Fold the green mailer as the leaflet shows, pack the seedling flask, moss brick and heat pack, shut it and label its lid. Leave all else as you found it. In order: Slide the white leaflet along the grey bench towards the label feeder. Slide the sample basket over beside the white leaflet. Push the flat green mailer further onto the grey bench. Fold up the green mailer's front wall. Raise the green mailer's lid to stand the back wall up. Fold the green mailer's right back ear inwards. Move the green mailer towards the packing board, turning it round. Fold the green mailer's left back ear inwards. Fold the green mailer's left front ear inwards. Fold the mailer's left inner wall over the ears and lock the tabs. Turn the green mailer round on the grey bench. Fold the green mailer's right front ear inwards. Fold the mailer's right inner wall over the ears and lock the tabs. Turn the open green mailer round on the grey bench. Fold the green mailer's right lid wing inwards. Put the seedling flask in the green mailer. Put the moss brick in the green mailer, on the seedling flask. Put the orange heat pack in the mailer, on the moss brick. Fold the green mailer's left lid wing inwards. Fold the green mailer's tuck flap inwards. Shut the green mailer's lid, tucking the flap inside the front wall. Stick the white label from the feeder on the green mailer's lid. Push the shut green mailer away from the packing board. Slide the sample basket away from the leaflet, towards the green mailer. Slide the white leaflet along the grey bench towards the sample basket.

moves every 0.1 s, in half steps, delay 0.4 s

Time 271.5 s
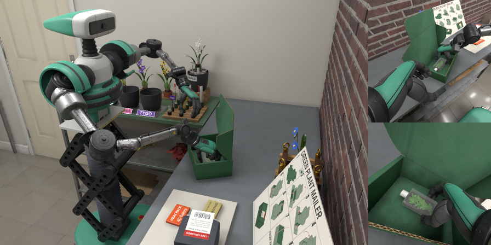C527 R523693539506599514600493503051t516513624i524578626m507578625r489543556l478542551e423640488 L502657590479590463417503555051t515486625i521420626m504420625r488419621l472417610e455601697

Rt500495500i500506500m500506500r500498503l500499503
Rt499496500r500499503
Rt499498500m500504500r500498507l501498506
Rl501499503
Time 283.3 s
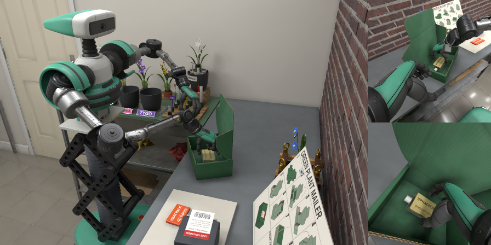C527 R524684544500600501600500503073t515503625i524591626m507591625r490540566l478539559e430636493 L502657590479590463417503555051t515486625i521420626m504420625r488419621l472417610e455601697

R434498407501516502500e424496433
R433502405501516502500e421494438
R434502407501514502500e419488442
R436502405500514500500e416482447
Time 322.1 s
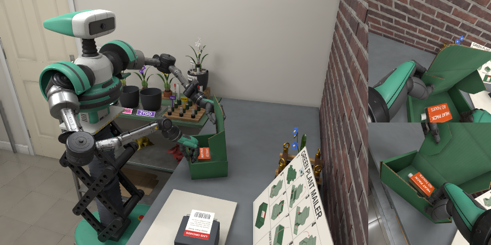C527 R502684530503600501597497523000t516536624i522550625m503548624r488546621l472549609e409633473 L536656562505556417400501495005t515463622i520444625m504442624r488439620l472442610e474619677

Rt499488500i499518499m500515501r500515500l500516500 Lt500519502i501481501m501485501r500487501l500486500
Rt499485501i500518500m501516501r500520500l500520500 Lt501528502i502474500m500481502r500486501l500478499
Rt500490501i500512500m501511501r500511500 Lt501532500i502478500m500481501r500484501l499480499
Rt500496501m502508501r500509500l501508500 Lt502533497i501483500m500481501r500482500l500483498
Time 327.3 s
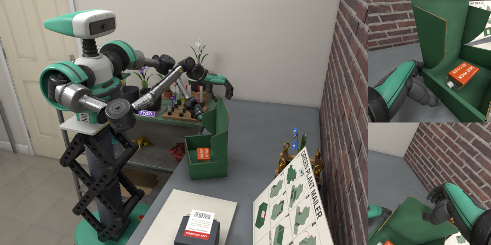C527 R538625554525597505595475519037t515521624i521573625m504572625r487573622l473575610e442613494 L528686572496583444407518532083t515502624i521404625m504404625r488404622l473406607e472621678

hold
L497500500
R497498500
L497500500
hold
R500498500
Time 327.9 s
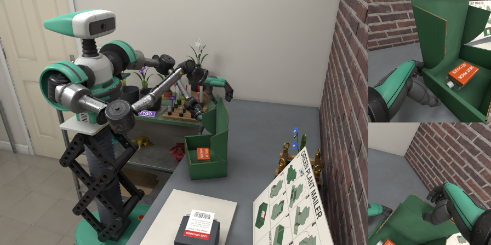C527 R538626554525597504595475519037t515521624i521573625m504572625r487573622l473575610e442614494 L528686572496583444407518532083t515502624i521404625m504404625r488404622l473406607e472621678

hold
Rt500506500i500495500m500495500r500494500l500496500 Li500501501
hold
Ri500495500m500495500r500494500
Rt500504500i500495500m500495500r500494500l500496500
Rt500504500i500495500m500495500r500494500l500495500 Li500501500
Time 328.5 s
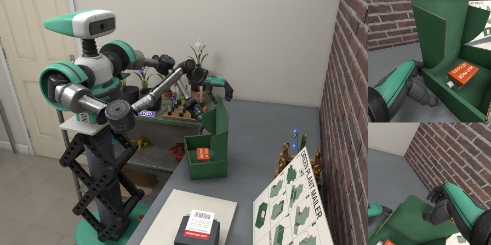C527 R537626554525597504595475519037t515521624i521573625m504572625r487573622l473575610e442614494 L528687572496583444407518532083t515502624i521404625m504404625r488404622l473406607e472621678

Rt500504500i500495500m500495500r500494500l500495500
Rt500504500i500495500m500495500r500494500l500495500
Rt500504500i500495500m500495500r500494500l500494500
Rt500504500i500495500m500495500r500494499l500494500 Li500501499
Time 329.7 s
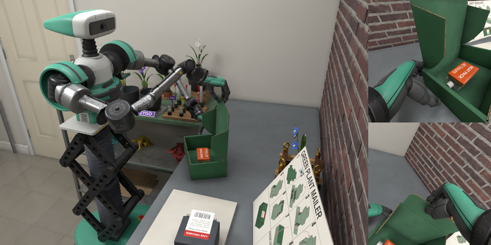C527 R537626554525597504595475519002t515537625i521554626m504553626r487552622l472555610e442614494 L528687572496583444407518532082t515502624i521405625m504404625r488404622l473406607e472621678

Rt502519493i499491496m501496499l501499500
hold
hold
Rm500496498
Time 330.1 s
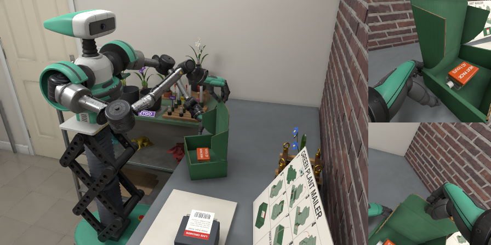C527 R537626554524597504595475519000t515538624i521552625m504552624r488550622l472551609e442614494 L528687572496583444407518532083t515502624i521404625m504404625r488404622l473406607e472621678

Re499492496
Re498476488
Re499458483
Re496452480 Li500500499
Re496452483 Le504494499
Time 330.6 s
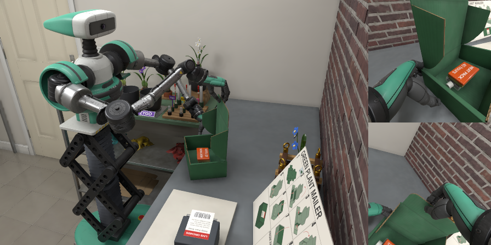C527 R538626554524597504595475519000t515539624i521553625m504552625r487550622l472551609e442614494 L528687572496583444407518532083t515502624i521404626m504404625r488404622l473406607e472621678

R487498497504500489500e483476470
R472502494507500474500e464510452 Li500501500
R459508494509498464500
R455510493508498460500
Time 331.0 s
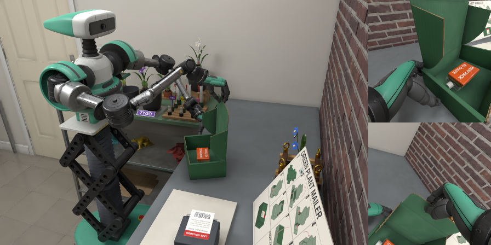C527 R538626554524597504595475519000t515539624i521553625m504551625r487550622l472551609e441607491 L528687572496583444407518532083t515502624i521404625m504404625r488404622l473406607e472621678

R461516493508498460500 Li501502501
R467522494510500461500
R472528494510500461500
R474534493510500461500t501517494r501496498l500497499
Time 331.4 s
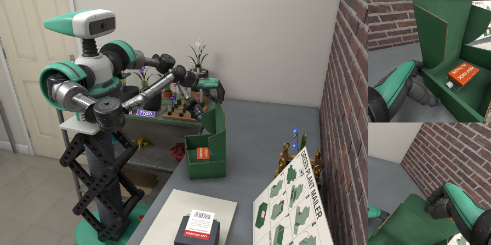C527 R533626553542591508589457519000t516539624i521553625m504552625r487550622l472551609e435607483 L528687572496583444407518532083t515502624i521403625m504404625r488404622l473406607e472620678

R479542494510500461500
R486550496510502461500e445596514 Li500502501
R492558496511502463500t502517493r501496498l501497499
R496562495511502463500e443602541 Li500503501
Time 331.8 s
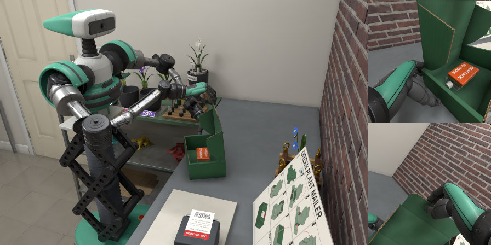C527 R526628553566574514572433517000t516540623i521554626m504552625r487550622l472553610e425619477 L528686572496583444407518532083t515502624i521404625m504404625r488404622l473406607e472620678

R497560497511502463500e446596551
R499562496509502464500e460572549 Li500503500
R503562495508502465500e479546541
R509562498509502464500e502526534
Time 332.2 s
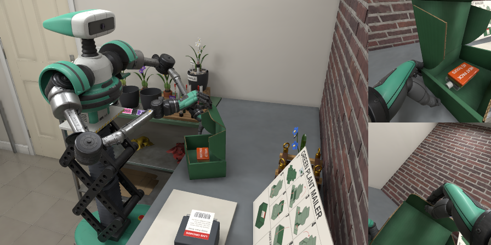C527 R523633552583552518551415512000t515541623i521554626m504553625r487551622l472551609e414636478 L528686572496583444407518532083t515502624i521403626m504404625r488404622l473406607e473620678

R510552500507500471500i499491496m500495498r501496499e514514527 Li501502500
R506534501
R504520499502498499500
hold
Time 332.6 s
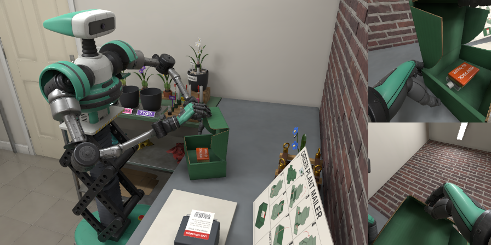C527 R523642552594527519526404506000t515539624i521553625m504553625r487552622l473550609e406651486 L528686572496583444407518532082t515502624i521405625m504404625r488404622l473406607e473620678

hold
R490502498499502521500t502515495i500494498m501495498r501496498 Li500501501
R479488496496502537500t501505498i500498499m500498499r500498499
R479470496494500541500t500500499i500501500m500501500r500501500l500501500
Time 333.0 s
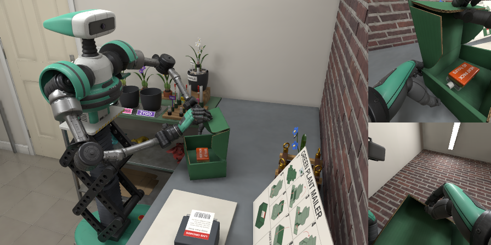C527 R524645552597515520514401504001t515538624i520553625m504555625r486553623l473550609e408652489 L528686572496583444407518532082t515502624i521405625m504404625r488404622l473406607e473620678

R492454499495496535500t500499500i500501500r500501500l500502500e492488481 Li500501500
R504440499495494532500t500499500i500502500m500502500r500503500l500503500 L500500500
R511430501494494533500t500497500i500502500m500503500r500503500l500503500
R511432501492496538500t500494500i500506500m500506500r500507500l499506500
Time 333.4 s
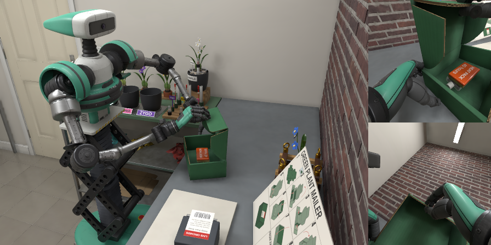C527 R521643552594529519528404506003t515537624i520554625m504555625r486553623l473550609e404653488 L528686572496583444407518532082t515502624i521405626m504404625r488404622l473406607e472620678

R503442500490498539500t500490500i500511500m500511500r501513500l499513500 Li500499500
R496452501490500539500t500486500i500515500m500515500r501517499l500518501
R496458501492500540500t500484500i500517500m500516500r501517499l499518501
R505462503492500540500t500482500i500518500m500517500r501512500l500520500
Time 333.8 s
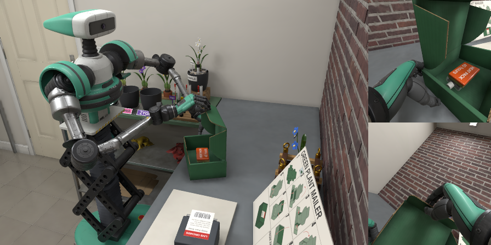C527 R522632552584550520549414512007t515535624i520557625m504558625r486556623l473554609e408645481 L528687572496583444407518532082t515502624i521405626m504404625r488404622l473406607e472620678

R524462504492500540500t500488500r500512500l501515499
R545472507492500540500l501509499
R567496510492500540500
R569516511494500533500l500501500
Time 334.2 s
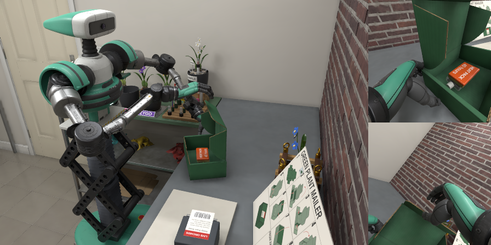C527 R521625552570570516568428517036t515521624i520572625m504573625r487573622l472572610e418624474 L528686572496583444407518532083t515502624i521404626m504404625r488404622l473406607e472620678

R545516507497500518500i501500500
hold
hold
hold
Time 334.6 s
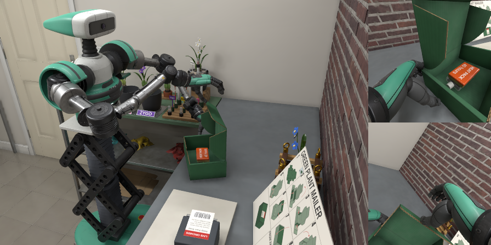C527 R530622553544589510586454521060t515510624i520584625m504584625r487585622l473586609e430609478 L528686572496583444407518532083t515502624i521404626m504404625r488404622l473406607e472620678

R486518499500500503500
R472538497499500508500
R457550494499500511500e478514479
R448550493502500512500e474512475
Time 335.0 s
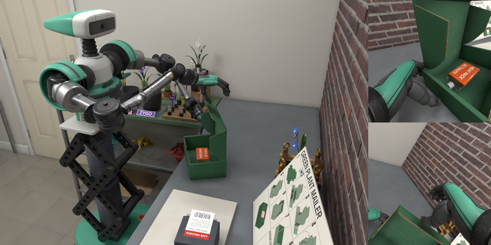C527 R533623554540591510588459522060t515509624i521584625m504584625r487585622l473587609e435607483 L528686572496583444407518532083t515502624i521404626m504404625r488404622l473406607e472620678

R454558491510502512500
R468566490520502515500
R491560489525504521500
R508550491524506529500t501498500
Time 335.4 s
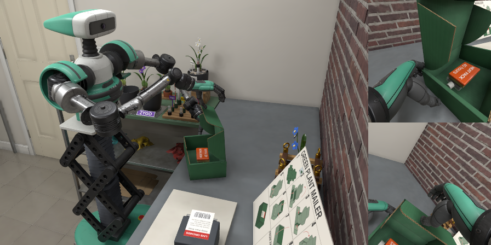C527 R527630553535593509590463522059t515510624i521584625m504584625r487585622l473587609e433609481 L528687572496583444407518532083t515502624i521404626m504404625r488404622l473406607e472620678

R516542495515508534500
R516540497507508533500
R510526500501506523500t500498500
hold
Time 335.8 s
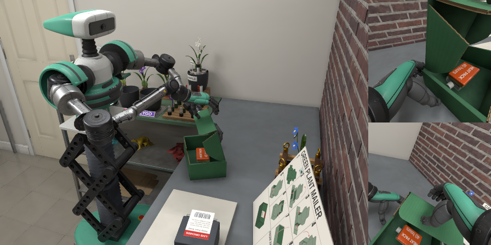C527 R521642551524595521595472515059t515511624i521584625m504584625r487585622l473587609e427615477 L528686572496583444407518532083t515502624i521404626m504404625r488404622l473406607e472620678

R500502500
Rt499500501
hold
R500502500t499501500i500495500m500495500r500495500l500495500
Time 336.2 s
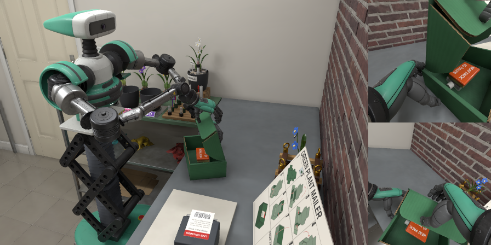C527 R523648551506597525599492510061t516508624i521584625m504584625r487585622l473587609e431615481 L528687572496583444407518532083t515502624i521404626m504404625r488404622l473406607e472620678

R497502500500500497500t499499500
R493504498t499502500i500499500m501500500r500494500l500495500
R492504496501500494500t500506500i500499500m500501500
R486510499496502493500t500509500i500497500m500499500r500497500l500498500
R473522499488502489500l500497500
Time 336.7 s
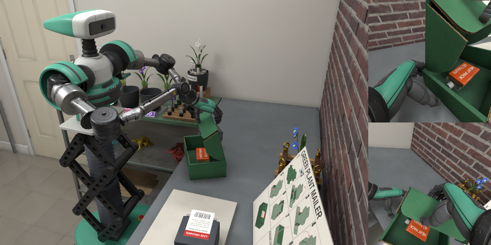C527 R523648551506597525599492510060t516508625i521583625m504583625r487584622l473585609e432615481 L528686572496583444407518532083t515502624i521404626m504404625r488404622l473406607e472620678

R463532499483502483500t499507500i500496500m500496500r500498499l500496500e475510482
R459540500482504478500t500507499i499496499l500496500e471518480
R460542499484504474500e469526484
R463548499483504473500i500496500m500497500
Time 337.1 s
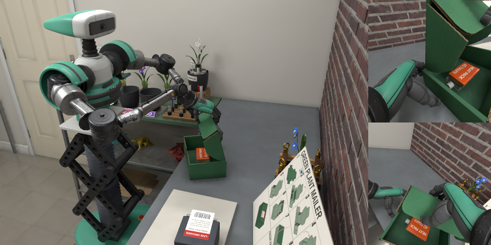C527 R521649551508597524599489510054t516512625i521580625m504581625r487580622l473580609e430616480 L528686572496583444407518532083t515502624i521404626m504404625r488404622l473406607e472620678

R472536500487504477500
R486522501493502488500
hold
hold
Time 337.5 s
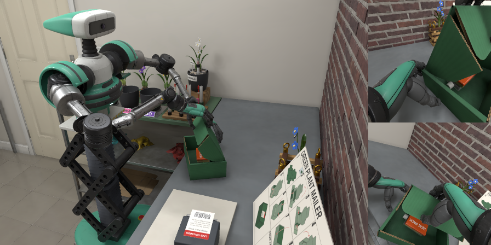C527 R514656550522597513597476509051t516513624i521578625m504579625r487579621l473576609e425619476 L528687572496583444407518532083t515502624i521404626m504404625r488404622l473406607e472620678

hold
R492520499497502490500t499503500i500498500m500499500
R484534500495502478500t499502500i500499500
R479542499497502474500
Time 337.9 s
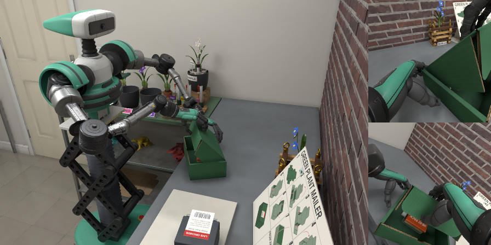C527 R511660550533594507594467509049t516514624i521578625m504578625r487578621l473576609e421623475 L528686572496583444407518532083t515502624i521404626m504404625r488404622l473406607e472620678

R483536498499500477500t500502500m500501500
R486534499502500483500t500502500
R489528499501500489500i500499500e479520499
R494518499499500493500t500507500i500498500m500498500e489508499
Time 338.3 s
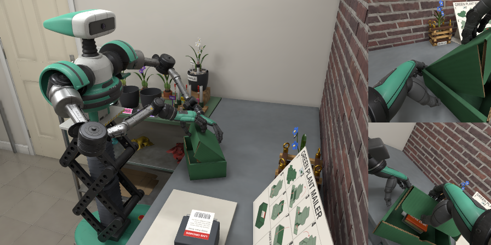C527 R510663550539592505591461509050t516513624i521578625m504578625r487578621l473576609e419627475 L528686572496583444407518532083t515502624i521404626m504404625r488404622l473406607e472620678

Rt500510500i500496500
hold
R500502500t500509499
hold
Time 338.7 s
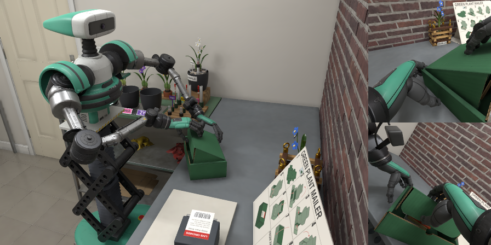C527 R507669550550586505586449508054t516510624i521579625m504580625r487578621l473576609e413633475 L528686572496583444407518532083t515502624i521404626m504404625r488404622l473406607e472620678

Rm500497499
Rt500506499
R500502500501500502500
R494504499500498510500t501504500m500498500
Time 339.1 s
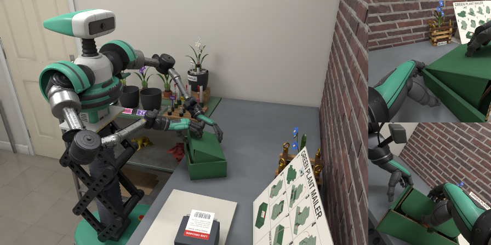C527 R507669550552585505585448508051t516513625i521579626m504579625r487578621l473576609e412633475 L528686572496583444407518532083t515502624i521404626m504404625r488404622l473406607e472620678

R490506498498498520500t501503500i500497500
R489504496497500528500t501501500i500498500
R489504496497502534500t500502500m500498500
R492506496496500537500t500504500i499496500
R494512499496500537500t499503500
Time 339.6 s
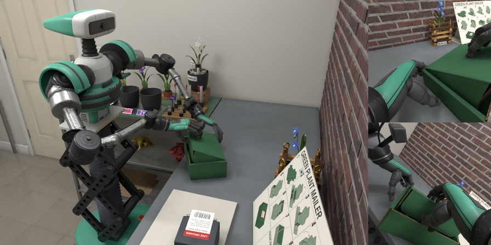C527 R506670550551586505586449508050t516514624i521579626m504579625r487578621l473576609e412633474 L528686572496583444407518532083t515502624i521404626m504404625r488404622l473406607e472620678

R497520500498500535500t499501500i500498500
R497524500498500533500t499502500i500500499r500501500l500506500
R499524498499500524500t499499500i500502500m500499500r500502500e523488509
R500518500499500514500
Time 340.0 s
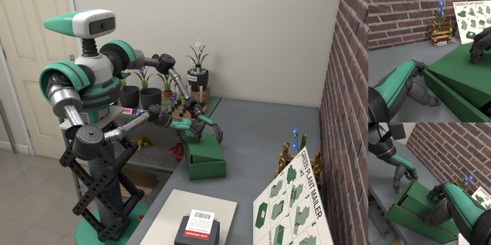C527 R503672549530595503595470509049t516515624i521578626m504580626r487578621l473576609e417628474 L528687572496583444407518532083t515502624i521404626m504404625r488404622l473406607e472620678

R498512501
Rt500499500i500501500
hold
hold
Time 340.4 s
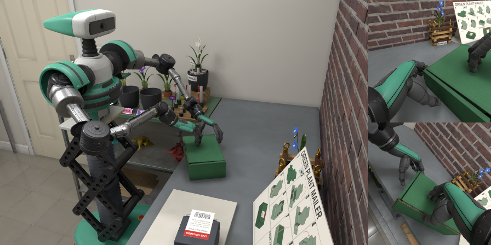C527 R502676549509600501599491510047t515516624i521577625m504579625r487579621l473580609e422625477 L528686572496583444407518532083t515502624i521404626m504404625r488404622l473406607e472620678

R499500498 L503496503
R500472490497506500500 L513474515
R499442477496512495500 L524446529
R498434460494520489500 L520418538
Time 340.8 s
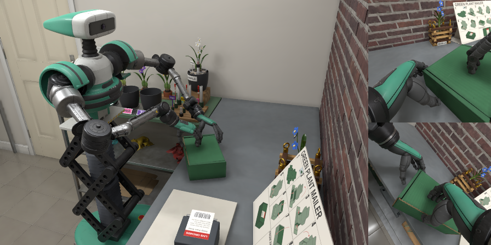C527 R502677549507600501599493510049t515515624i521579626m504580625r487580621l473581609e423624477 L528686572496583444407518532083t515502624i521404626m504404625r488404622l473406607e472620678

R495452447491526486500 L509404536
R495466440489528486500 L507404518503510497500
R498470437489530486500e485486484 L512416496506520495500
R501470438490530485500 L520440471506530492500
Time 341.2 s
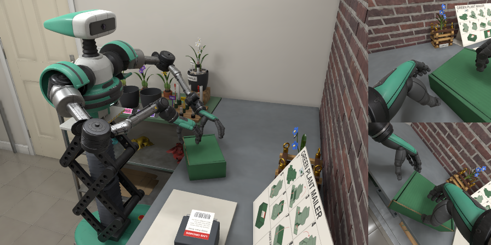C527 R502670545509600499600491505049t515515624i521579626m504579625r487580621l473581609e423623476 L531680576496583444407518532083t515502624i521404626m504404625r488404622l473406607e472616680

R501470438490530485500 L522460454508534491500
R499472439489530486500 L524472447510536490500
R497472443489528486500 L520472445510536490500
R498482463492518491500 L520472445510536490500
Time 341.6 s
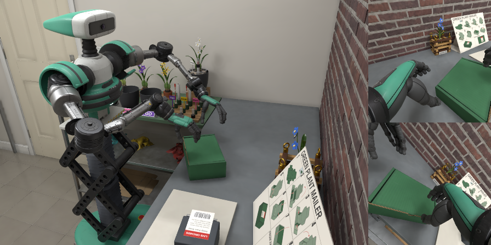C527 R501663535516598490598482488049t515515624i521579626m504579625r487580621l473581609e419620472 L532663579494584446409519538083t515502624i521404626m504404625r488404622l473406607e471603684

R499492486 L518472444510536490500
L518472444507536489500
L518474444507536489500
L520474445508536488500
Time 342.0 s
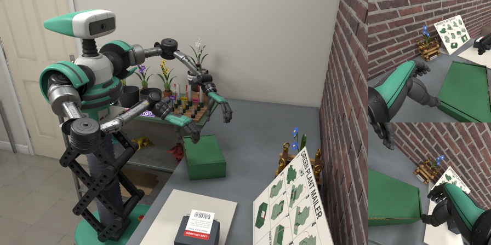C527 R502657521524594478590470469049t515515624i521579626m504579625r487580621l473581609e416619470 L536656568486588454425521563083t515502624i521404626m504404625r488404622l473406607e479597675

L517474448508534491500
L509482467505520493500
hold
L501498502
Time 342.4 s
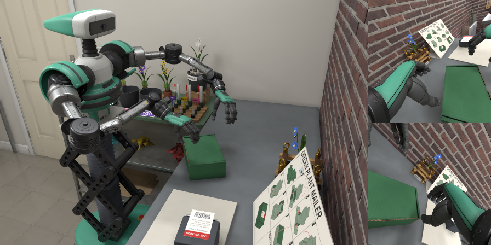C527 R502656520524594477589469468049t515515624i521579626m504579625r487580621l473581609e416619470 L540650557482591463445522581083t515502624i521404626m504404625r488404622l473406607e485601663

L500500503500500500500
hold
hold
hold
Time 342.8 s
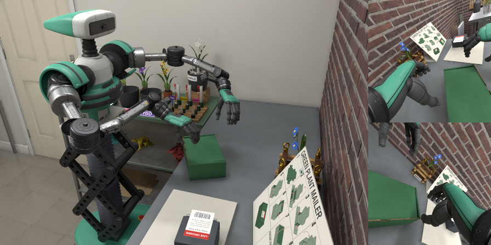C527 R502656520524594477590469468049t515515624i521579626m504579625r487580621l473581609e416619470 L542647552481593469456521587083t515502624i521404626m504404625r488404622l473406607e489602653

hold
Rt500497501i500504501m500502500r500499500
Rt500489501i501513501m501509501r500487496l500494500
Rt500480500i502519500m501518501r501470480l503474493
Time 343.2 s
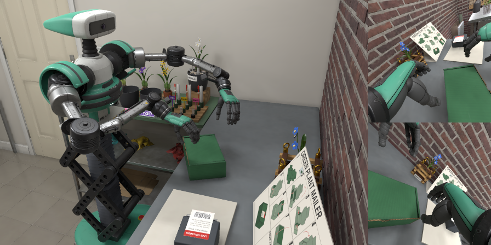C527 R502656520524594477590469468049t515515624i521579626m504579625r487580621l473581609e416619470 L542648552481593469456521588083t515502624i521404626m504404625r488404622l473406607e489602653

Rt500478498i502518499m502523500r502463456l506458472
Rt500484497i502512498m502518498r503476453l505467457
Ri501507498r501491472l502485463
Rm500504499r501499491l500500480
Rr500500498l500501492
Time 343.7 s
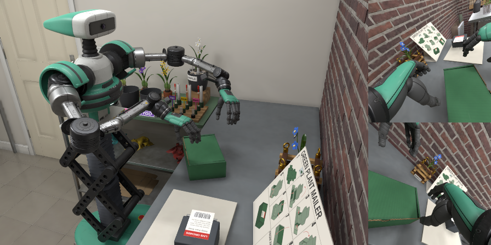C527 R502656520524594477590469468071t515504626i522592627m505588627r488564615l474571608e416619470 L542648552481593469456521588083t515502624i521404626m504404625r488404622l473406607e489602653

Rt500499500r500501496l500501496
Rr500501496 Lt509496501i500495498m500498500
Rr500500498 Lt538474498i501484495m500489499r499494499l499496499
Rr500500499 Lt556446484i504465483m500471497r498483496l497494497
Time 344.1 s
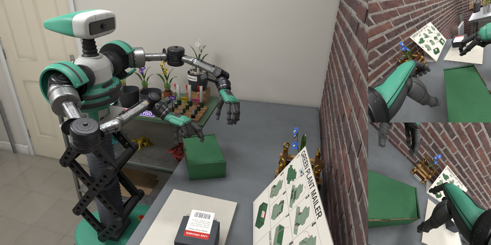C527 R502656520524594477590469468096t515489623i523601626m506606625r490539570l478538564e416619470 L542648552481593469456521588083t515502624i521404626m504404625r488404622l473406607e489602653

Lt546425464i504465480m500452483r496463485l492483489
Lt508421454i504471477m501457478r496464482l490478484
Lt484444464r497476484l491480483
Lt484474482i501493493m500491491r499490491
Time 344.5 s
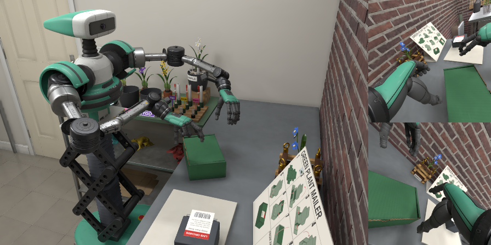C527 R502656520524594477590469468096t515487623i523602626m506606625r490540567l478539560e416619470 L542648552481593469456521588082t520500625i521401625m504403625r488403622l473405607e489602653

Lt490493497i498503504m500500501
Lt497508507i493526522m499526518r500512509l499502502
Lt492522513i490558530m499580516r503558519l503529517
Lt482536511i493582520m501601478r506593491l512569508
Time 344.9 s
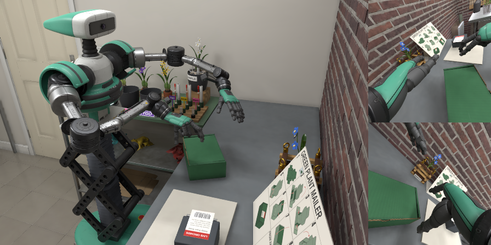C527 R502656520524594477590469468096t515487623i523602626m506606625r490540566l478539560e416619470 L542648552481593469456521588036t568406579i526359599m504350605r483362604l463382591e489602653

Lt470544500i498566506m503572454r506581459l516576477
Lt472536493i501537497m502528460r505541453l511550459
Lt482522495i501513497m501505485l507515466
Lt491510498i500504499m500502493r500501492
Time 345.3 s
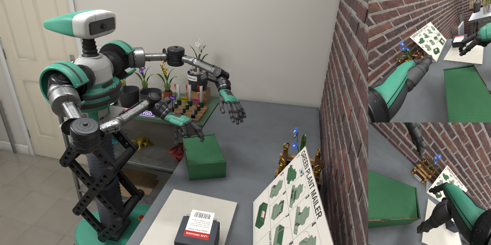C527 R502656520524594477590469468096t515487623i523602626m506606625r490540566l478539560e416619470 L542648552481593469456521588009t556407584i519384619m503383624r484380614l461386594e489602653

Lt497502498i501504499r500500494l501499495
R500500497500502500500t500507502i500501500m500497501 Lt498502498
R500500474496510495500t500513502i500495500m500492500 Lt499501498r500499496
R500500443493522488500t500516501i500490500m500488500e485496491
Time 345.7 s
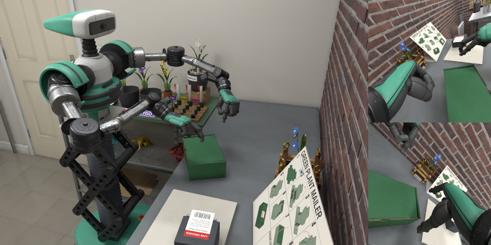C527 R502656520524594477590469468096t515487623i523602625m506606625r490540566l478539560e416619470 L542648552481593469456521588000t525453583i517448626m506456579r490460573l477462565e489602653

R498500422490530485500t500512500i500489500m500488500e480496488
R499500416489532483500t500510499i501490499m500488500e481500490
R499502416487532485500t500512500i501490500m500488500e485502491
R500502418487532485500t500514500i500489500m500488500
